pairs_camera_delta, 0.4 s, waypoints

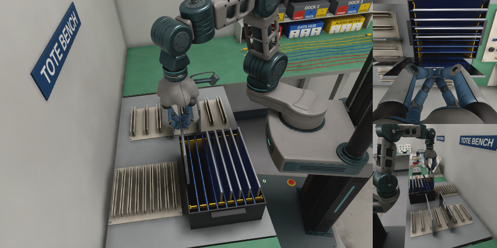R -16 -7 739, 6 70 71, -62 58 -52, 9, tips 0 -13 155, 13 0 156, 0 15 156, -15 0 156. Base. Camera 795, -7 -71 -70

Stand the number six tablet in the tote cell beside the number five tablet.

position x=+63 y=+32 z=-28 rotation rx=-0.1 ry=+0.2 rz=-0.3 grip=-9 thumb thumb_x=+0 thumb_y=+20 thumb_z=-13 index index_x=-35 index_y=+1 index_z=-26 middle middle_x=+0 middle_y=-35 middle_z=-27 ring ring_x=+34 ring_y=+1 ring_z=-26 | base forward=+0 left=+0 turn_left=+0.0
